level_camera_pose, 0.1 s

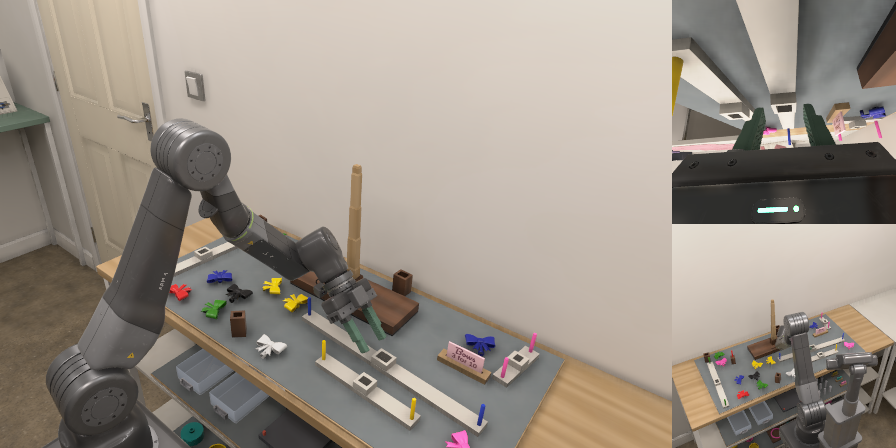R 88 713 803, 51 72 -48, 69 0 73, 46. Base. Camera 773, 1 48 88, 100 -2 0
R522678451551572452569500573046 B500500500

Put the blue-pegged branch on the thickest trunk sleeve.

R524681449
